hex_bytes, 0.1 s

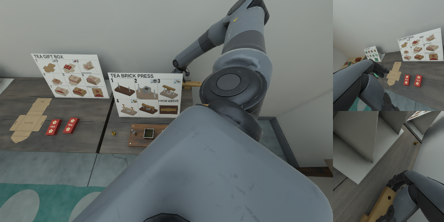R 91 651 595, 36 93 8, -93 36 8, 76, tips 17 0 124, 28 93 125, 6 93 124, -17 93 121. L -541 201 58, 0 100 0, 72 0 -69, 96, tips 17 13 122, 29 -106 123, 6 -107 125, -18 -107 121. Base. Head -46 62. Camera 711, 0 88 47, 100 0 0

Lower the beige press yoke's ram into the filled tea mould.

7FE7FC803800800800360800800800800800800800800800800800800800800800800800800000800800800800800800800800800800800800800800800800800
